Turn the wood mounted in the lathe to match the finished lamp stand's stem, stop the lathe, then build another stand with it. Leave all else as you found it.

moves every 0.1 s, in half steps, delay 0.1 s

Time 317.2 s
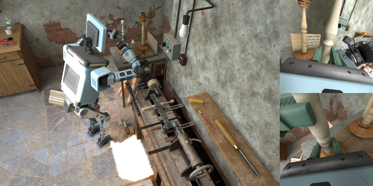C546 R459827738505550586600500494034e498832634 L462800734596504472472499404027e348836779

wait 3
R499502502500500500500
hold
R499504502 L500502500
R499506502
R498506503 L500504500501500503500
R498508503 L502506501
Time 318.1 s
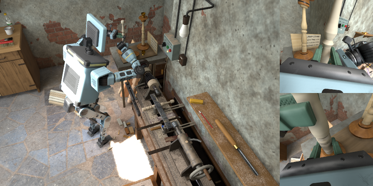C546 R459827738506550587600500494034e498832634 L461800734596504472472500404027e348836779

R498510503497500501500
R497510505
L502508501
R497512505
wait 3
R497510505
R496510507
hold
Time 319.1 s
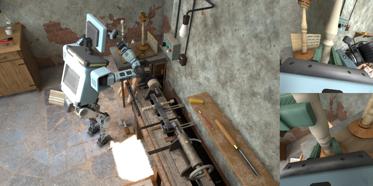C546 R459827738506550586600499494034e498832635 L461800734596504472472500404027e348836779

R494510506 L503506499
hold
hold
hold
R493510507
hold
hold
hold
R490510508
hold
hold
R490508508
R491508506 L503504499
R491506506499498502500
hold
hold
L503504499500500500500
hold
hold
R491504506 L503502499
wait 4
